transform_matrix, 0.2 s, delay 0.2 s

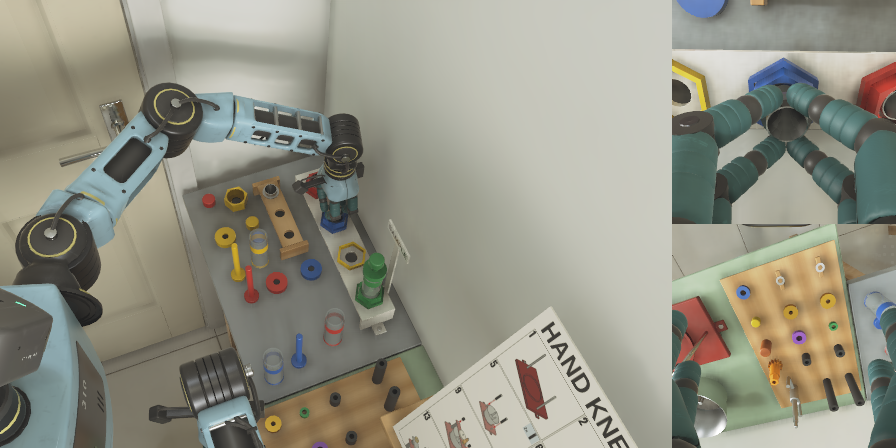R 284 29 282, 0 0 -100, 0 100 0, 112, tips 19 -66 131, 19 66 131, -19 66 131, -19 -66 131. L 485 515 97, -1 0 -100, -31 95 0, 1, tips 20 9 130, 19 -9 131, -19 -6 130, -19 10 132. Base. Camera 359 -248 1308, 9 51 -85, 100 -8 5
right matrix: -1.000 0.000 -0.001 0.284 0.000 1.000 -0.002 0.029 0.001 -0.002 -1.000 0.282; gripper: 0.112; thumb: 0.019 -0.066 0.131; index: 0.019 0.066 0.131; middle: -0.019 0.066 0.131; ring: -0.019 -0.066 0.131
left matrix: -0.952 -0.306 -0.006 0.485 -0.306 0.952 -0.003 0.515 0.006 -0.001 -1.000 0.097; gripper: 0.001; thumb: 0.020 0.009 0.130; index: 0.019 -0.009 0.131; middle: -0.019 -0.006 0.130; ring: -0.019 0.010 0.132
base: 0.000 0.000 0.000

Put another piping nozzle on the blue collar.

right matrix: -1.000 0.000 -0.002 0.284 0.000 1.000 -0.001 0.029 0.002 -0.001 -1.000 0.282
left matrix: -0.952 -0.306 0.001 0.485 -0.306 0.952 0.001 0.515 -0.001 0.000 -1.000 0.086; gripper: 0.000; thumb: 0.019 0.003 0.128; index: 0.019 0.005 0.125; middle: -0.019 0.005 0.125; ring: -0.019 -0.005 0.125
